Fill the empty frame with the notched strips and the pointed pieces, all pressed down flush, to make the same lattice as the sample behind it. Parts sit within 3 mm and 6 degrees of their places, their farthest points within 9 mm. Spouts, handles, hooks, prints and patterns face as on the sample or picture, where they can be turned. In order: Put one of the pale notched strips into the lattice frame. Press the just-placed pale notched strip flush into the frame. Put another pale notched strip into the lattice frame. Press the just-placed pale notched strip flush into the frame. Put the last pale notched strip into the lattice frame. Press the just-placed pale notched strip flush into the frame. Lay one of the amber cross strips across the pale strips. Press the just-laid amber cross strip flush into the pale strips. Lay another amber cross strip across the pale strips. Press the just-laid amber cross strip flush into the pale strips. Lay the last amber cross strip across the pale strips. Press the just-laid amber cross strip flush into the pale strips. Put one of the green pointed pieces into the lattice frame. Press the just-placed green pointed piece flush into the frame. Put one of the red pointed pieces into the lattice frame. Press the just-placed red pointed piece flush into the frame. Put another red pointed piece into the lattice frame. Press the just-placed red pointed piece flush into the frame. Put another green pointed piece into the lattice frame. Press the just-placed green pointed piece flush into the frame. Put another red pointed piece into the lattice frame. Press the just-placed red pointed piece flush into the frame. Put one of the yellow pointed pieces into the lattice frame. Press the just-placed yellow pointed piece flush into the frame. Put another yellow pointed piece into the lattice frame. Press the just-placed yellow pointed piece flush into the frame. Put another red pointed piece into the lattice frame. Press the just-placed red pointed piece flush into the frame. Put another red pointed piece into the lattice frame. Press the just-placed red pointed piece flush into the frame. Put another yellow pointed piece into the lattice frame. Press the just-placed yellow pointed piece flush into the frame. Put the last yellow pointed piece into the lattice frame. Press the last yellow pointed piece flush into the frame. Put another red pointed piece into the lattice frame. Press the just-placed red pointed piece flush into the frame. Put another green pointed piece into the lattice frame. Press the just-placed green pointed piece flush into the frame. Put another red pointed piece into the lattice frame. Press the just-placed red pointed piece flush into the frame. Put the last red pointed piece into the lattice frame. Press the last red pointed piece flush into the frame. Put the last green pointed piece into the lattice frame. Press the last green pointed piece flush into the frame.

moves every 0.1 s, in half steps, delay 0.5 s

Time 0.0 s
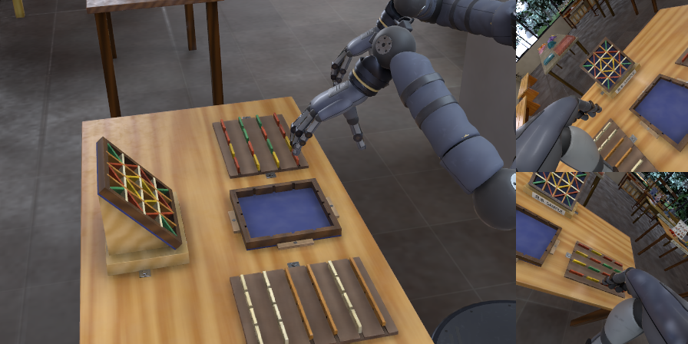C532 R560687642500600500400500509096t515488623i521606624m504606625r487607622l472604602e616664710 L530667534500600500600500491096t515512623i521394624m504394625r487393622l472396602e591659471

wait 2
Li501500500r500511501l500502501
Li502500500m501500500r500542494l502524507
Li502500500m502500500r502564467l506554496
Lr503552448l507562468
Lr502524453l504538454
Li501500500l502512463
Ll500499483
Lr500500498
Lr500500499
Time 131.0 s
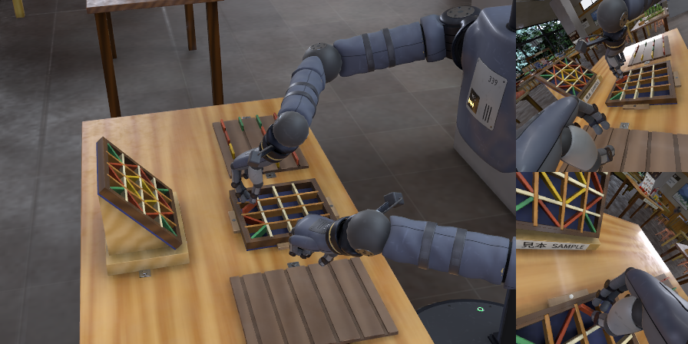C532 R491724577500600500420500560003t515538625i524556626m507556625r490541566l479539559e536672639 L522713510494594533571527435024t515473624i524434625m506434626r490460566l479461560e615677451

R500520502t502519492i498492497m500491496r500500497l501500497
R500518500t502519492i497492497r499500497
R500518500t502513495i498495498m499494497l501500498
Rt502514494i498494497r500500497l500500498
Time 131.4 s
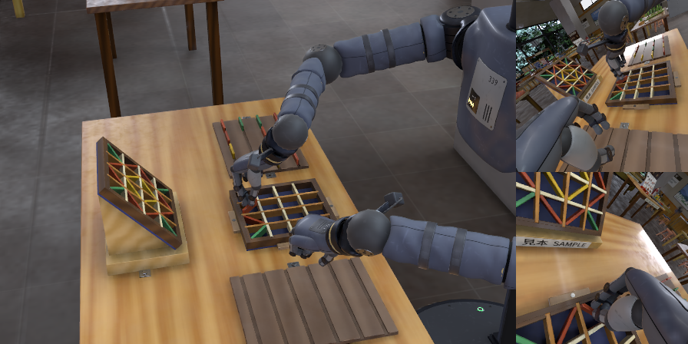C532 R491726577501600500420500560000t515542625i524552626m506553625r490541566l479539559e537673638 L522713510494594533571528435024t515473624i524434625m506434626r490460566l479461560e615677451

Rt502515494i498493497m498493496l500501498
Rt502516493m499492496r500501498
hold
R500508502t502508496i499498498m500497497r500500501l500500501
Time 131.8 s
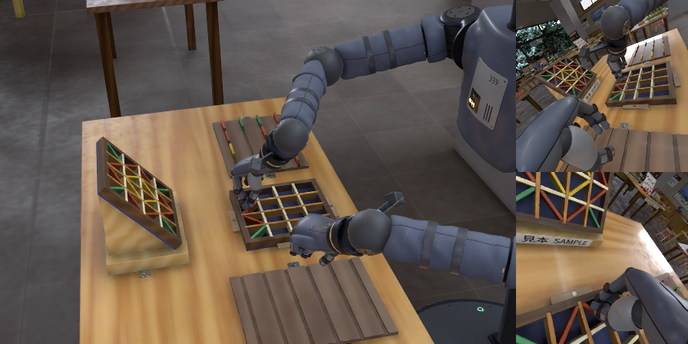C532 R491728577500600500420500560000t515545624i524550625m507552625r490541563l479539556e537675638 L522713511494594533571528435024t515473624i524434625m506434626r490460566l479461560e615677451

R500498500t501493500i500508501m500506500r500500502l501499502
R498484500500498500500t500483501i501511501m500511500r500498504l501498503e496482502
R499468506500496502500t500482501i502514501m500513501l501498503
R499460536500490500500t500487501i500509500r500499503l500500502
R498466570500482500500l500500501
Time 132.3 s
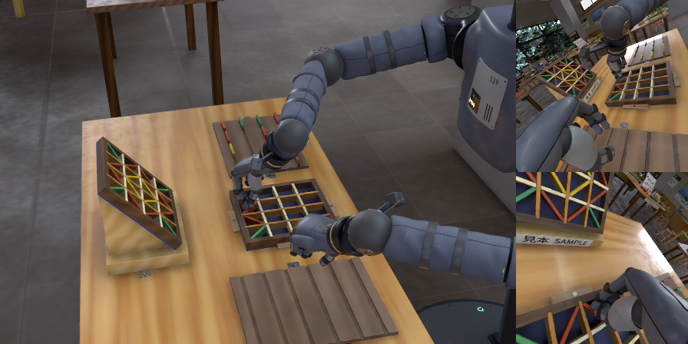C532 R491728577500600500420500560000t514545623i524551625m507553625r490541560l479540554e537675638 L522713510494594533571528435024t515473624i524434625m506434626r490460566l479461560e615677451

R494480594500478500500l500500501
R493494606500478498500r500501501l500500501
R495498608498478498500r500501501e534484617
R497498606500478500500r500501501l500501501
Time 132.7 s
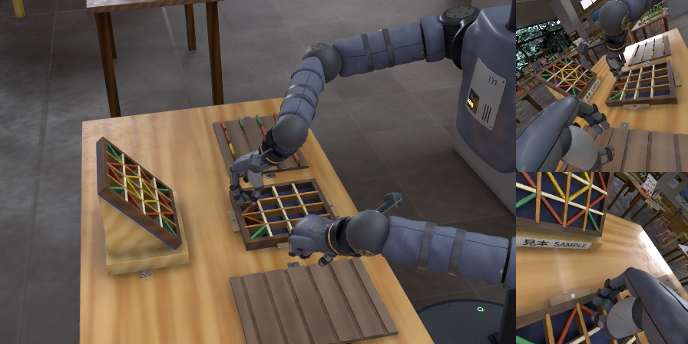C532 R490725578500600500419500559014t515533624i524562626m507562625r490539563l479538557e536672639 L522713510494594533571527435024t515473624i524434625m506434626r490460566l479461560e615677451

R495498606500478500500
R495500606500478500500
R495500606500478500500
R495500606500478500500e565486582
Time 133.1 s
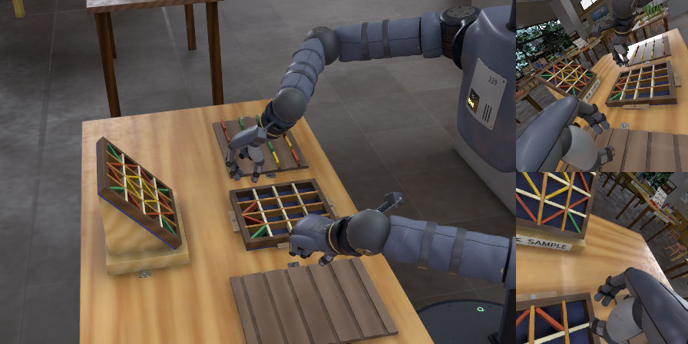C532 R489720600500600500410500544024t515527624i524566625m506566625r490540565l479538559e541668668 L522713511494594533571527435024t515473624i524434625m506434626r490460566l479461560e615677451

R495500606500478500500e568482574
R495498608500480500500e569482566
R495498608500480500500
R493498606498478500500
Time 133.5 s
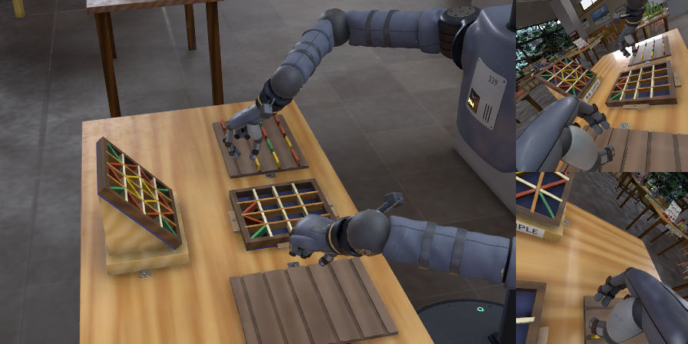C532 R488720620500600500404500530024t515527624i524566625m506566625r490540566l479539559e550666685 L522713510494594533571528435024t515473624i524434625m506434626r490460566l479461560e615677451

R493500606498478500500
R495500606500478500500
R495502602502478500500
R496508592500480500500
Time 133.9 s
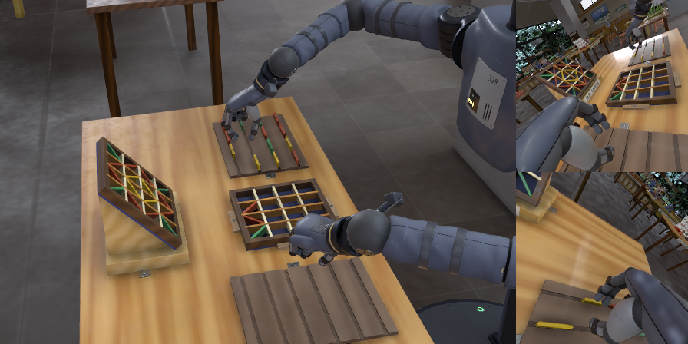C532 R487720644500600501401500513024t515527624i524566625m506566625r490540566l479539559e565663701 L522713510494594533571528435024t515473624i524434625m506434626r490460566l479461560e615676451

R497520558500486500500
R498528526
R499520506
hold
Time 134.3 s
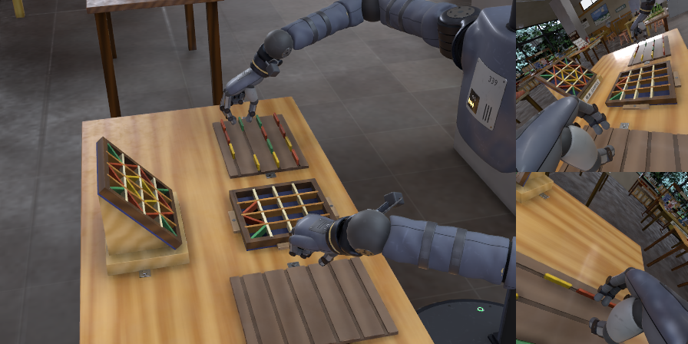C532 R486720668500600500400500497024t515527624i524566625m506566625r490540566l479539559e578661711 L522713511494594533571528435024t515473624i524434625m506434626r490460566l479461560e615677451

hold
hold
R500514498t500504500i500495500m500496500
R500528496t500505500
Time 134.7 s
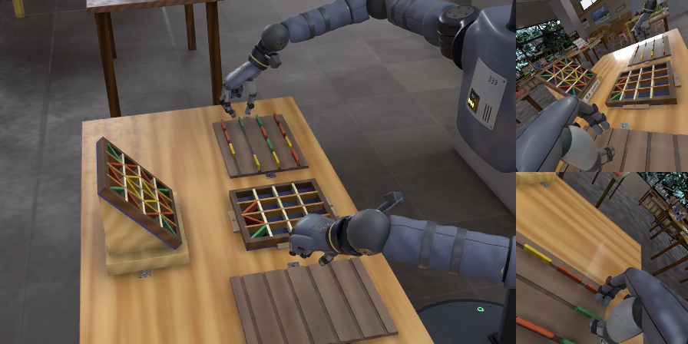C532 R485724682500600500401500486024t515527624i524566625m506566625r490540566l479539559e583661713 L522713511494594533571527435024t515473624i524434625m506434626r490460566l479461560e615677451

R500530498i500494500m500496500
R502524500t500504500i500494500m500496500
R502512500t500504500i500494500m500496500
Rt500504500i500494500m500495500
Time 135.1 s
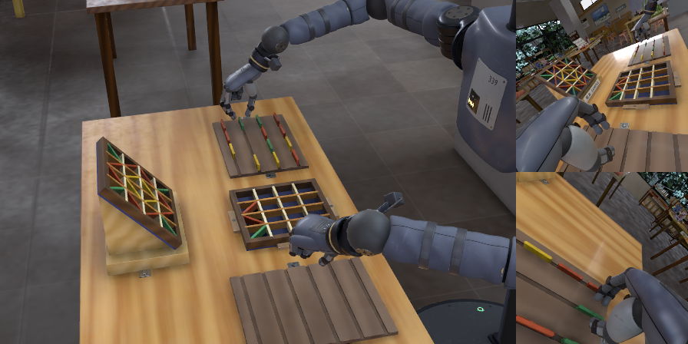C532 R485725681500600500401500486024t515527624i524566625m506566625r490540566l479539559e582661713 L522713511494594533571527435024t515473624i524434625m506434626r490460566l479461560e615677451

R500502502t500504500i500494500m500495500
Rt500504500i500494499m500495500
Rt500504500m500495500
R502502500t499500500i499499499m500495500
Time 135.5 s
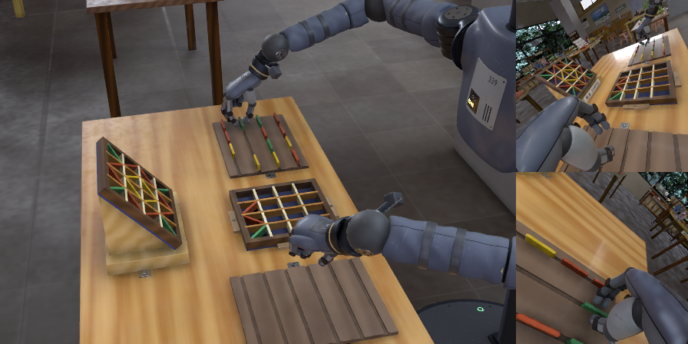C532 R485731681500600500401500486012t515532624i524559626m506561625r490540566l479539559e582662712 L522713511494594533571527435024t515473624i524434625m506434626r490460566l479461560e615677451

Rt500505498i499497499m500499499
Rt501512496i498493498m499497497r500500498l500500498
R500500500t502518493i498490497m499494496r500500497
R500486500t502518493i497490496m499493496l501500497
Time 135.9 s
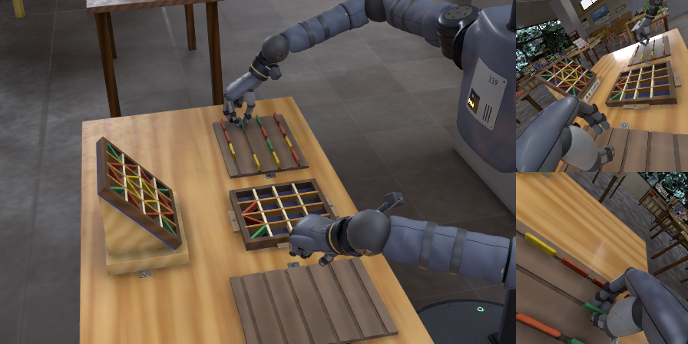C532 R485731681500600500401500486004t515536625i524554626m506556625r490540566l479539559e582662712 L522713510494594533571528435024t515473624i524434625m506434626r490460566l479461560e615677451

R500470496500498500500r500500497
R502454480500492502500t501516494r500500497l501501497
R502448456500484502500
R502464430500478500500r500500497l500500498e481490492
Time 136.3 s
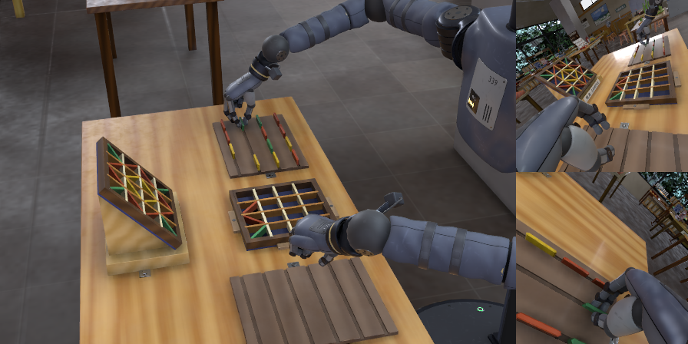C532 R485731681500600500401500486002t515537624i524553626m506555625r490540565l479539558e582662712 L522713510494594533571527435024t515473624i524434625m506434626r490460566l479461560e615677451

R504484408500476500500i498490496l500500498
R504496402500476500500r499500497l500500498
R505500400500474500500
R505500400498474500500
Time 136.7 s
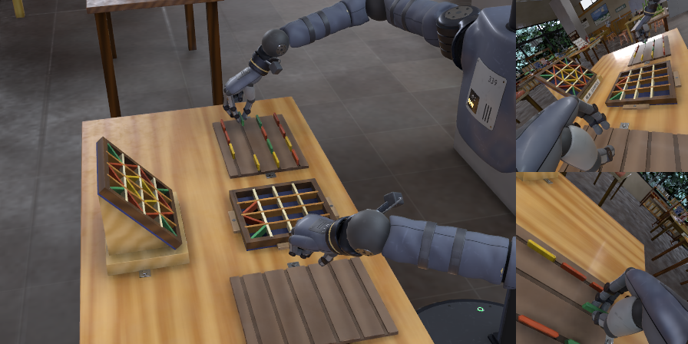C532 R486723678500600500402500482001t515538624i524553626m506554625r491540561l479540555e582661712 L522713511494594533571527435024t515473624i524434625m506434626r490460566l479461560e615677451

R505500400498474500500r500501499l500501499
R505500400500474500500
R504500402500476500500e453504464
R504498402498476502500i497490496r500501499l500501499e455504462
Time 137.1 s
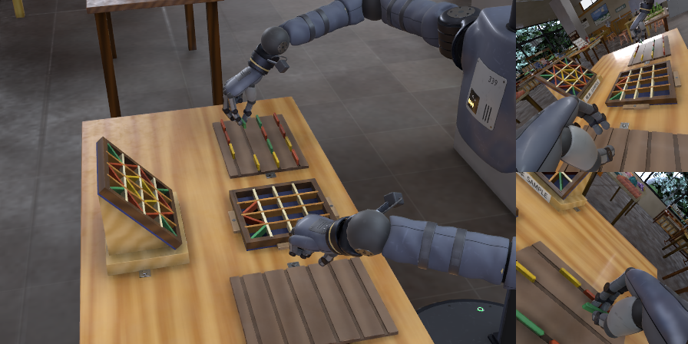C532 R486720658500600500407500464001t515538624i524553626m506554625r490540558l479540553e575661709 L522713510494594533571527435024t515473624i524434625m506434626r490460566l479461560e615677451

R504498402498474502500e452504456
R504500402500474500500
R502500402500476500500r500502499
R503498400500476502500
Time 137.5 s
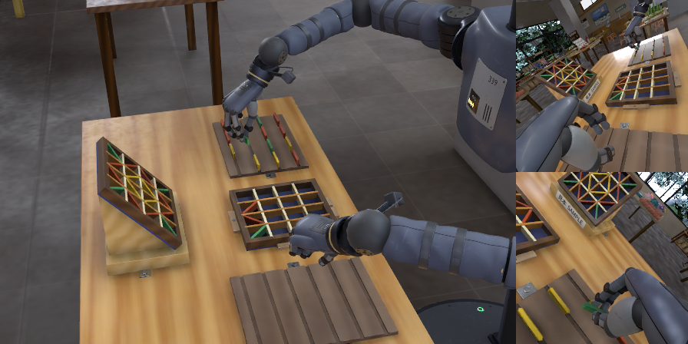C532 R487720639500600500414500448001t515538624i524553626m506555625r490541557l478541552e568663704 L522713511494594533571527435024t515473624i524434625m506434626r490460566l479461560e615677451

R504500402500476502500
R506504408498476500500
R505512420498478500500e467506445
R502522452
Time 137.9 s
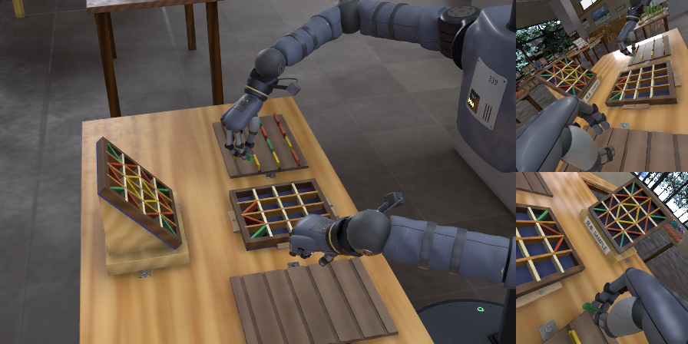C532 R488720614499600500428499431001t515538624i524553626m506554625r490542556l478542551e555664691 L522713511494594533571527435024t515473624i524434625m506434626r490460566l479461560e615677451

R499526484500496500500
R500518498
hold
R502502500
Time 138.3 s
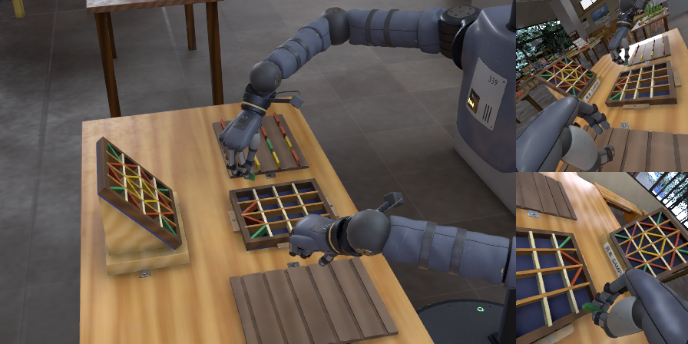C532 R489720595499600499440499420001t515538624i524553626m506554625r490543556l478542551e548666681 L522713510494594533571527435024t515473624i524434625m506434626r490460566l479461560e615677451

hold
R500500502498502500500
R498502502490510495500
R498504502485516489500
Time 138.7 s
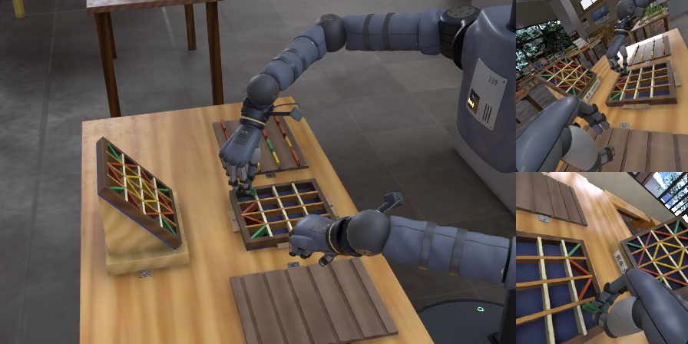C532 R489725588499600499445499417001t515538624i524553626m506554625r490543556l478542551e545668676 L522713511494594533571527435024t515473624i524434625m506434626r490460566l479461560e615677451

R498508502489512491500
R498510500
R500508500
R498504500
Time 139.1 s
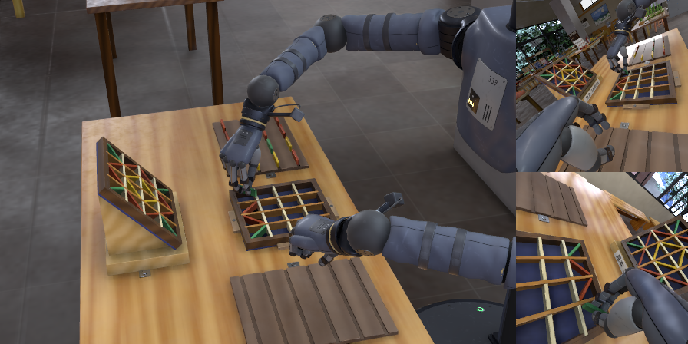C532 R489725588499600498444498417001t515538624i524553626m506554625r490543556l478542551e545668676 L522713510494594533571528435024t515473624i524434625m506434626r490460566l479461560e615677451

R500504500502500504500
R502504500503500506500
R502506500505500506500
R502506498505500506500
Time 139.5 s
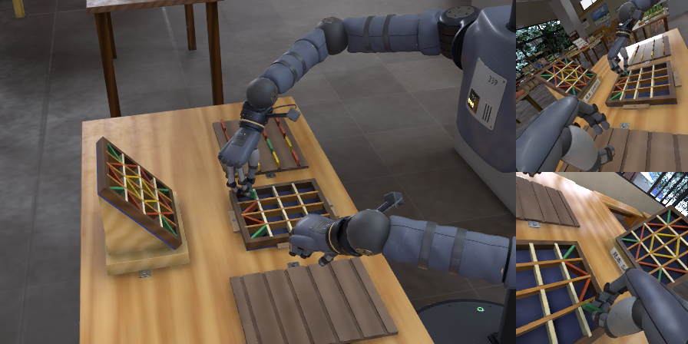C532 R489727588504599491438496422001t515538624i524553626m506554625r490543556l478542551e546671677 L522713511494594533571527435024t515473624i524434625m506434626r490460566l479461560e615677451

R502506498504500504500
R502504500
hold
hold
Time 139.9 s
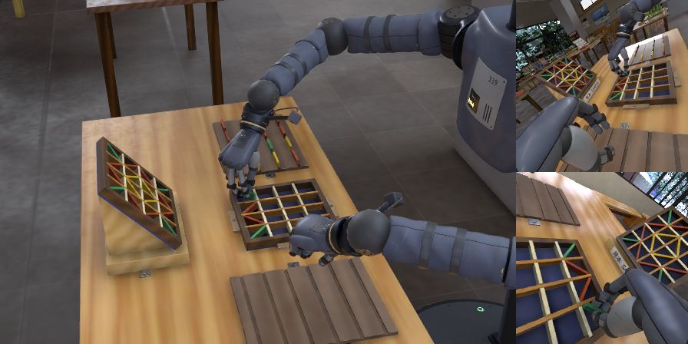C532 R489728588502600492438495422001t515538624i524553626m506554625r490543556l478542551e546671677 L522713510494594533571527435024t515473624i524434625m506434626r490460566l479461560e615677451

Rt501508498i499494498m500496499
R500500500t501500500i500500501m500499500
Rt500498500i500502500m500501500
R502498500t500497500i500504500m500503499
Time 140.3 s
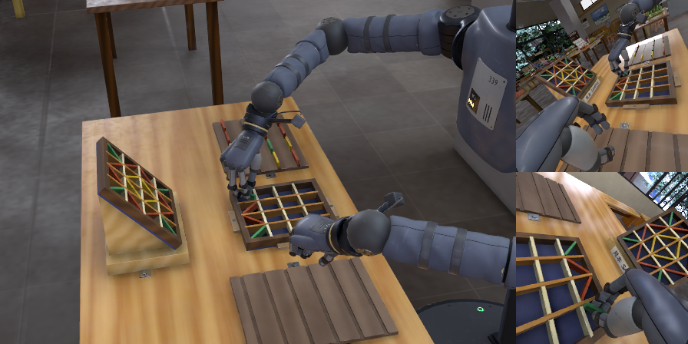C532 R489728588499600495438495422001t515538624i524553626m506554625r490543556l478542551e546670677 L522713510494594533571527435024t515473624i524434625m506434626r490460566l479461560e615677451

R502494500t500497499i500504499m500504499
R500488500t500497500
R496482502506498499500t500499500i500505500r500499502l500499501
R496478502512494499500i500504500m500501501r500498504l500499504
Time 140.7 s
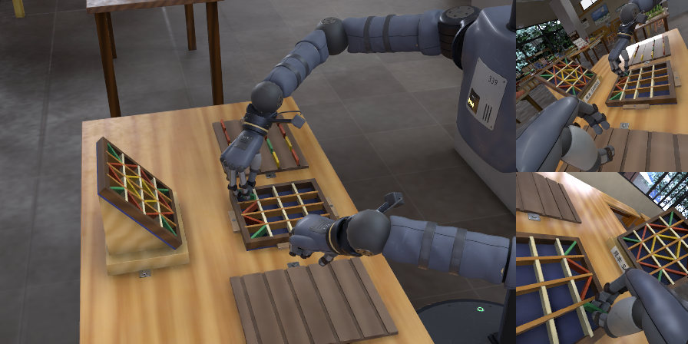C532 R489728588499600495438495422002t515537624i524554626m506555625r490543556l478542551e546670677 L522713510494594533571527435024t515473624i524434625m506434626r490460566l479461560e615677451

R498486500508496499500i500502500m500501501r500496505l500499503
Rr500498506l501499505
R500500502r500500504
Rr500501503l500500503
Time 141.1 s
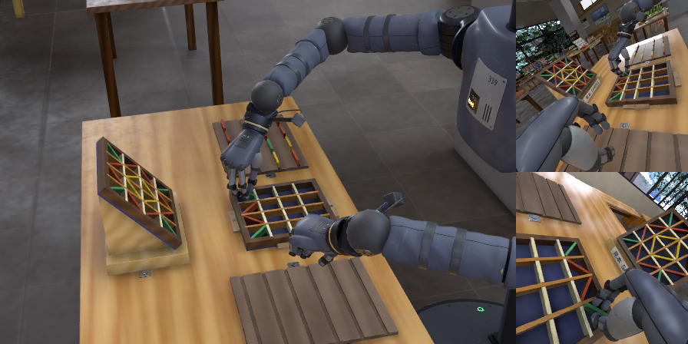C532 R489727588499600495438495422009t515534624i524557626m506559624r490543556l478542551e546670677 L522713510494594533571527435024t515473624i524434625m506434626r490460566l479461560e615677451

Rr500500502l500500502
Rr500500502l500500502
R500500498t500504500i500494500m500495500r500500502l501499502
R500500498500498500500
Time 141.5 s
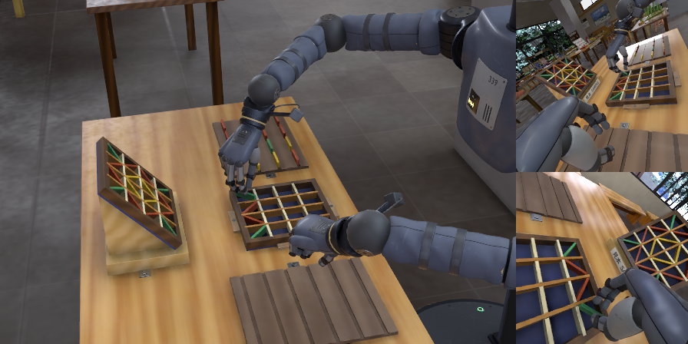C532 R489724588500600500440500420012t515534624i524561626m506560625r490540562l478540556e545668676 L522713510494594533571527435024t515473624i524434625m506434626r490460566l479461560e615677451

R500502498i500494500m500495500
R500504500t500503500i500494499m500495500
R500508500t500503500m500495500
R500514500t500503501
R500516500t500504500i500499500
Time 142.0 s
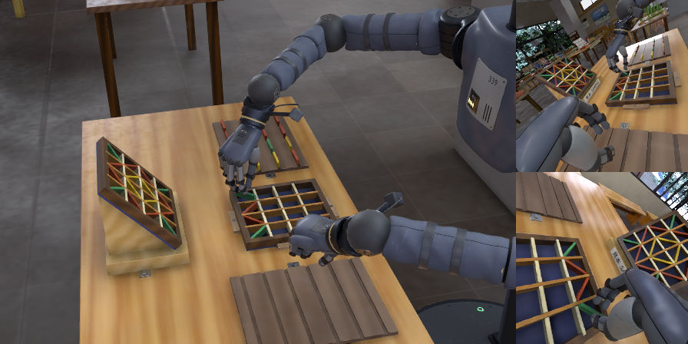C532 R489724589500600500440500420010t515534624i524560626m506559625r490540565l478540559e545668676 L522713510494594533571527435024t515473624i524434625m506434626r490460566l479461560e615677451

R502520502t500503500i500501500
R502522502t501506497i499497499m500496498r500500499l500500499
R502522500r500500498l500500498
R502518500
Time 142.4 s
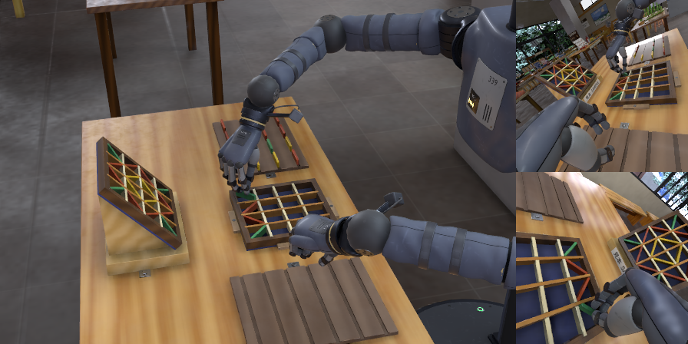C532 R488726588500600500440500420000t515539624i524551625m506552625r490540566l479539559e545669675 L522713510494594533571527435024t515473624i524434625m506434626r490460566l479461560e615677451

R502516502r500500498
Rl500500499
hold
hold
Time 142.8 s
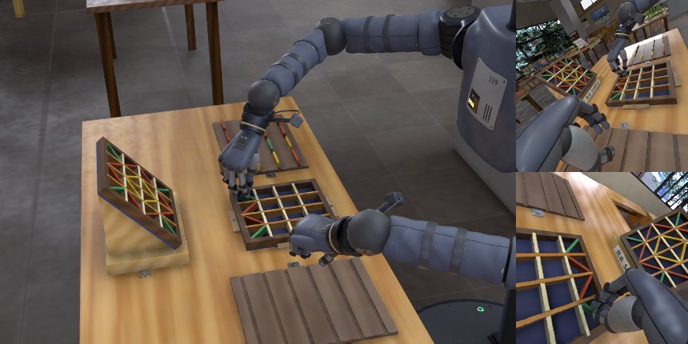C532 R488728588499600500441499420000t515540624i524550625m506551625r490540565l479539559e545670675 L522713510494594533571528435024t515473624i524434625m506434626r490460566l479461560e615677451

R502508502t501505499i500501500m500499500
R500498500500500500500t500498500i500507501m500506501r500500501l500500501e498490500
R500486498t500490501i502513501m500511501r500500502l500500502
R500470504500504500500t500488500i500516501m500511500
R495460530500514500500t500490500i500511500m500511500r500500502l500500502
R491462557500522500500
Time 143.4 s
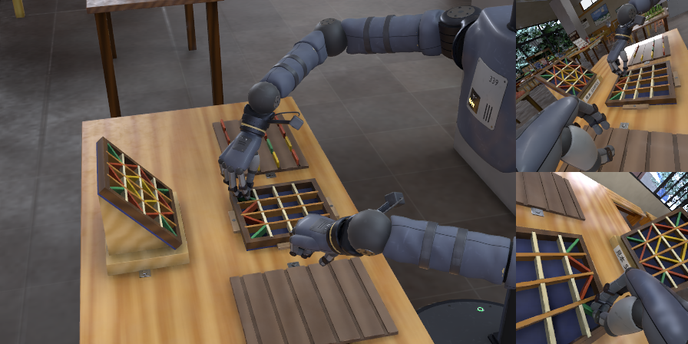C532 R488729588499600500440499420000t515540624i523549625m506550625r490540563l479539557e545670675 L522713510494594533571528435024t515473624i524434625m506434626r490460566l479461560e615677451

R487476581500526500500
R484490595500528500500
R483498599500530498500
R485500599500530498500e538490549
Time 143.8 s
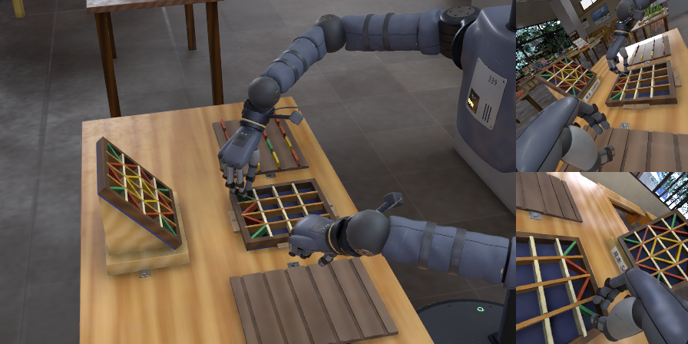C532 R488724589499600500438499421016t515531624i524564626m507561625r491540565l478539559e545668675 L522713510494594533571527435024t515473624i524434625m506434626r490460566l479461560e615677451

R485500599500528500500e534486543
R483498599500528500500
R483498599500530500500
R483498599500530500500
